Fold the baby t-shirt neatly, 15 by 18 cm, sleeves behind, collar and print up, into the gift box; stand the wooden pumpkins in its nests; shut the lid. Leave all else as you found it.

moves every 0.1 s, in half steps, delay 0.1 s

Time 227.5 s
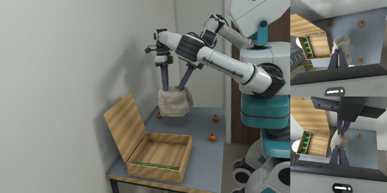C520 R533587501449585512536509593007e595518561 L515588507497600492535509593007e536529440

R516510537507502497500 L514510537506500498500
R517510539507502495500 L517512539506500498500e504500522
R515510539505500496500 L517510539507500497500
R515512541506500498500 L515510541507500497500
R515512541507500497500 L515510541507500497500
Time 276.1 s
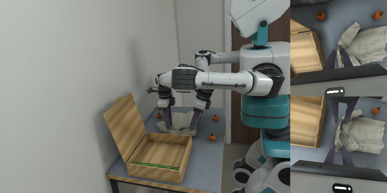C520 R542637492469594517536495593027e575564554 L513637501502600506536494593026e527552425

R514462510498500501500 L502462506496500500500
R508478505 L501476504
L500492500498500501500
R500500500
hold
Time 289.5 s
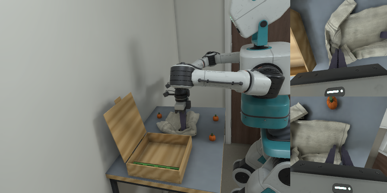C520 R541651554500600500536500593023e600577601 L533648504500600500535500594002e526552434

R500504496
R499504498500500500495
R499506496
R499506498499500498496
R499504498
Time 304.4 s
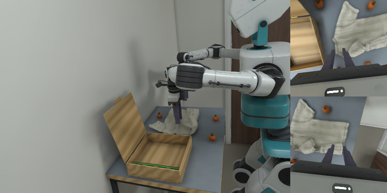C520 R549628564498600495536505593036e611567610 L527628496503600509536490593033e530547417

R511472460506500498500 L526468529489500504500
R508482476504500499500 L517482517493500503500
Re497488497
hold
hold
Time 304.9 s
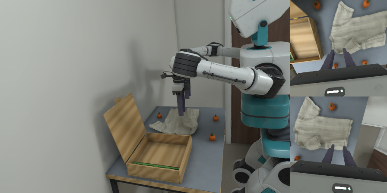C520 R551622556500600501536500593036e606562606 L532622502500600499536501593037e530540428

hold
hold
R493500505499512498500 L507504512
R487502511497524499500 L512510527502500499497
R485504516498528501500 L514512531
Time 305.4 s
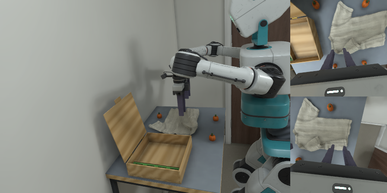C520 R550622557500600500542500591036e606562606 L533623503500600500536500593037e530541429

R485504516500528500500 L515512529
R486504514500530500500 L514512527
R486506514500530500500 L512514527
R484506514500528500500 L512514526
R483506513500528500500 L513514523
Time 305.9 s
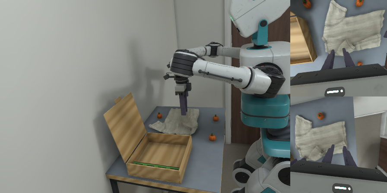C520 R546623561500600499566501576036e606563606 L537626511500600500536500593034e529542438

R483508513500528500500 L511514519
R483510513502528499500 L510516520
R483510513502530499500 L506516517
R485508510501530502500 L507516514
R484508508499528503500 L506516511
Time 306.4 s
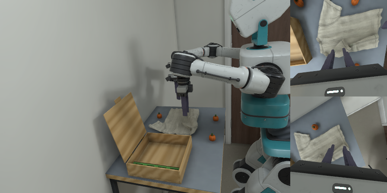C520 R541625565501600500584500554036e604564605 L540630517500600500536500593034e529544444

R482510509500528500500 L505516509
R482510509500528500500 L502516506
R482510509500528500500 L501516504
R482512509500528500500 L501518504e502504510
R480514510500528500500 L501518504e502504510
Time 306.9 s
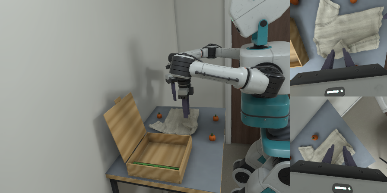C520 R536628567500600499596500529036e602565603 L541635519500600500536500593034e529546447

R480516510501530502500 L501518504e501506508
R481518507501530502500 L501520504
R483520506500528500500 L501520504
R482520509500528500500 L501518504
R479520508500528500500 L503520501
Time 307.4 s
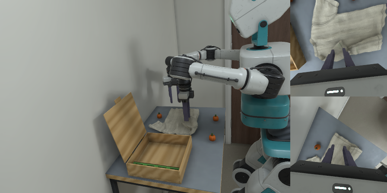C520 R531633569500600499600500502036e600567601 L541641520500600500536500593034e529548449

R479520508500528500500 L503522501
R481522507500528500500 L501522502
R481524505501528502500 L501522502
R481524505501530502500 L501522502
R481522505500528500500 L500520500
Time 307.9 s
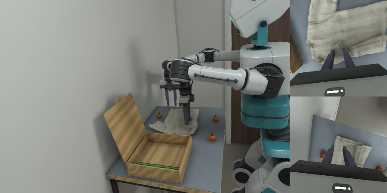C520 R525639571500600500597500474036e596570598 L542647520500600500536500593034e529551451

R488514502500516500500 L500512500500500500497
R496506501
hold
L500500500500500500508
hold
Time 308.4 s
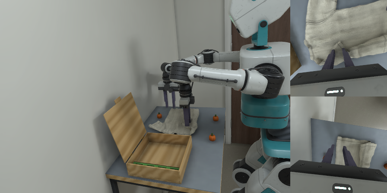C520 R523642572500600500593500464036e595572596 L541649520500600500536500593031e529553452

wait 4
L500502500
L500504500
L500506500
hold
L500504500
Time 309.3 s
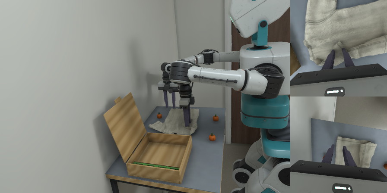C520 R523642572499600500593500464036e595572596 L541650520500600500536500593032e528553452

L500504500
hold
L500502500500500500496
L500504500
L500504500500500500496
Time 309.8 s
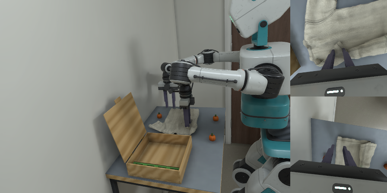C520 R523642572499600500593500464036e595572596 L541650520500600500536500593030e528553452

hold
L499502498500500500495
hold
L500504500
hold
L500504500500500500495
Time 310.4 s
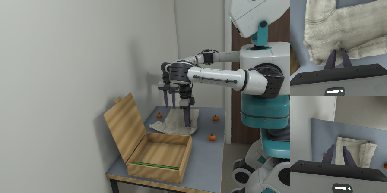C520 R523642572499600500593500464036e595572596 L541651520500600501536499593024e528554452

hold
hold
hold
L500502500500500500495
hold
L500504500
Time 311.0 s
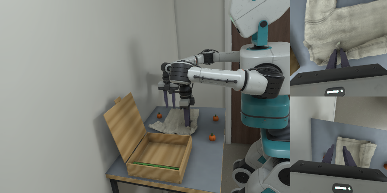C520 R523642572499600500593500464036e595572596 L541651520500600501536499593014e528554452

hold
L500504500499500498495
hold
L500502500500500500500
hold
L500504500500500500497
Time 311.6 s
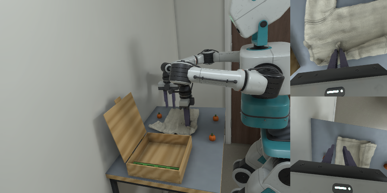C520 R523642572499600500593500464036e595572596 L541651520501600500536499593009e528554452

hold
L500504500500500500503
hold
L500504500500500500495
hold
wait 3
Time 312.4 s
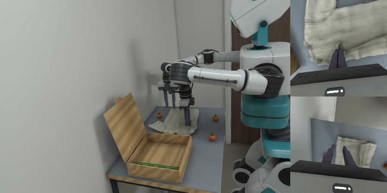C520 R523642572499600500593500464036e595572596 L541651520500600501536499593004e528554452

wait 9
L500494500
L499488498498498501500
L499486498498496501500
L499486498500496500500
L497488499500496500500
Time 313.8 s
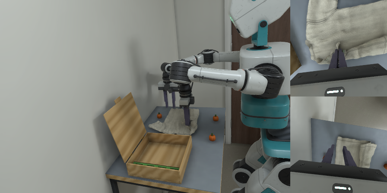C520 R523642572500600500593500464036e595572596 L541649520500600500535500594004e529553452

L497490499500494500500
L495494498500492500500
L492496496500490500500
L488496496500486500500
L485498495500484500500
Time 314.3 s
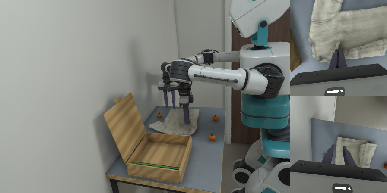C520 R523642572499600500593500464036e595572596 L540646519500600500528500596004e528551450

L483498494500484500500
L483498494500484500500
L483498494500484500500
L485500495498484501500
L487502494498486501500
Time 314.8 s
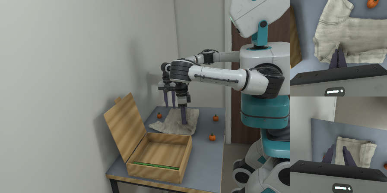C520 R523642572499600500593500464036e595572596 L536646518500600500513500599003e528551448

L490504495500488500500
L490504495500488500500
L492506495500486500500
L492508496500488500500
L492510496500490500500
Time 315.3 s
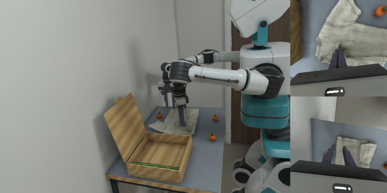C520 R523642572499600500593500464036e595572596 L533647516500600499500501600003e528552447

hold
hold
hold
L500500500
L500502500500498500512
L500502500503498501500
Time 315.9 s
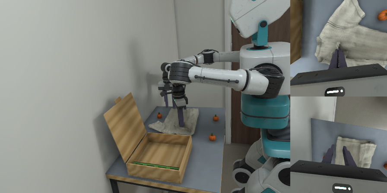C520 R523642572499600500593500464036e595572596 L532648516500600499496501600003e528552447

L500504500503498501522
hold
hold
hold
L500500500500502500508
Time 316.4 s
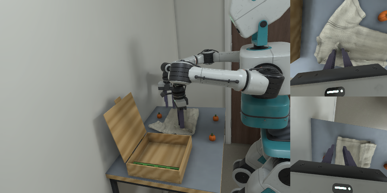C520 R523642572500600500593500464036e595572596 L532648516500600501494499600025e527552446

hold
hold
hold
L500502500500498500503
hold
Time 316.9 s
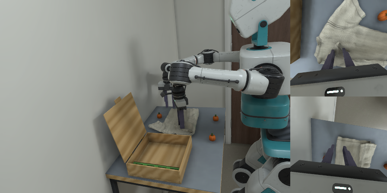C520 R523642572499600500593500464036e595572596 L532649516500600501495499600037e527552446

L500496500
L498488501498502501500
L498478501498504501500
L497470503501506502500
L494464502501506502500
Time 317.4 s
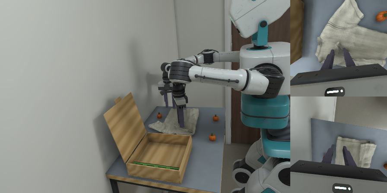C520 R523642572500600500593500464036e595572596 L531645516499600500496500600036e528551446

L493460503499508503500
L491464505499508503500
L491470505501510504500
L489480506501512504500
L485486506500514504500
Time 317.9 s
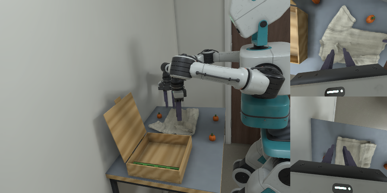C520 R523642572500600500593500464036e595572596 L529636517496600501505499600036e529547445

L478490510500518504500
L471492513500522506500
L465492515503526507500
L459492517503530509500
L456494519503532509500
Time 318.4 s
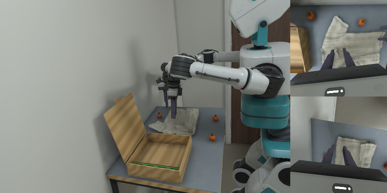C520 R523642572499600500593500464036e595572596 L521633520491600503526499597036e529546446

L456496520503532509500
L458496520503532509497
L458496518503532507497e499504498
L458498518505530507500e499504503
L463498516505526507500e497508499
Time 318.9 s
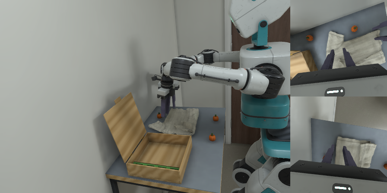C520 R523642572499600500593500464036e595572596 L509632526485598510554500584036e529548447

L469500514504522505497
L473504512503520503500
L473510512503518503500
L474514512504518505500
L478518510503516503500
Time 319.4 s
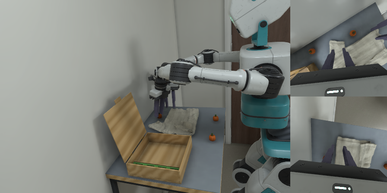C520 R523642572499600500593500464036e595572596 L501633530484597516570500571033e528552447

L478522508503514503500
L480526510503514503500
L481528507503514501500
L488522507503510501500
hold
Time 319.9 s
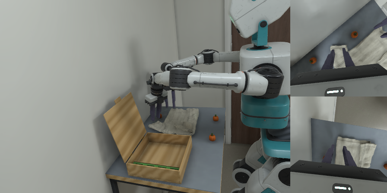C520 R523642572499600500593500464036e595572596 L495640532485597521579499561033e527558447

L498502501
hold
hold
R500508500499500498500 L498508501498502501500
R498516501 L497516503
R498520501499500496500 L498522505500504500500
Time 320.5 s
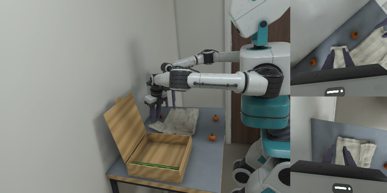C520 R523642572500600499593500464036e595572596 L495641532484597521580500560033e527559448

R498518501499500496500 L498520505500504500500
R500518500499500496500 L497520503500504500500
R499520503 L497520503500504500500
R499520503500500496500 L496520506
R498516501 L496518506500502500500
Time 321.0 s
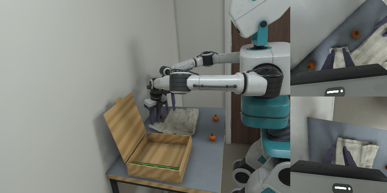C520 R523648572503600498593496464036e593575594 L494647533485597521582500557033e527563450

R499510498 L499512503
hold
hold
hold
hold
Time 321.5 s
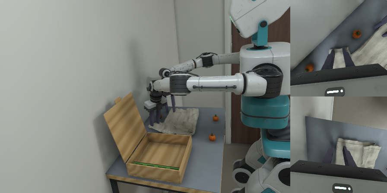C520 R523650572505600498593495464036e592576593 L494650534486597521583500556033e527565451

R500502500 L498502501
R500504500 L498504501
R500506500 L500506500
R500506500 L501506502
R500506500 L501506502
R500506500500500500497 L500506500500502500496
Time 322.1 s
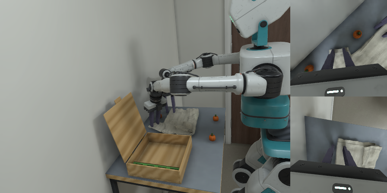C520 R523651572505600498593495464036e592576593 L493650534485597521583500556033e527565451

R502504499 L500506500
R504504499499500498492 L500506500500500500491
hold
R502506499500500500495 L500506500499500498497
R504506499 L500508500
